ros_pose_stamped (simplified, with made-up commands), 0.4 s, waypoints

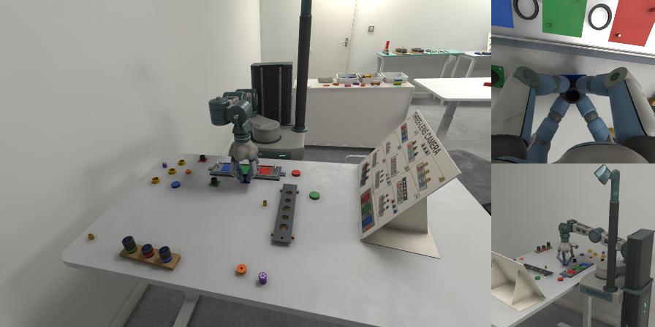R 422 -26 45, 0 0 -100, 61 79 0, 19, tips 0 -20 154, 19 0 155, 0 18 155, -19 0 155. Base. Camera 1165 189 568, -82 -23 -52, -23 97 -7
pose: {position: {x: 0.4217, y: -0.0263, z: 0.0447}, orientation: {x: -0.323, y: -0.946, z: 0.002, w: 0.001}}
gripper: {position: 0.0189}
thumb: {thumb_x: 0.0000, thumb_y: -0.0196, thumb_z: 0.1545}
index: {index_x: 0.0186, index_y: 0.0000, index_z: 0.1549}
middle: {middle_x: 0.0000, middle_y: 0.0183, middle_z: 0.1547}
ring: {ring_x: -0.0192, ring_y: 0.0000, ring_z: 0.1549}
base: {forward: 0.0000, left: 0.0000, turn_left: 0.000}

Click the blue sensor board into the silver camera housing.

pose: {position: {x: 0.4216, y: -0.0260, z: 0.0838}, orientation: {x: -0.326, y: -0.945, z: 0.002, w: 0.001}}
gripper: {position: 0.0040}
thumb: {thumb_x: 0.0000, thumb_y: -0.0052, thumb_z: 0.1470}
index: {index_x: -0.0060, index_y: 0.0000, index_z: 0.1389}
middle: {middle_x: 0.0000, middle_y: -0.0054, middle_z: 0.1400}
ring: {ring_x: 0.0055, ring_y: 0.0000, ring_z: 0.1400}
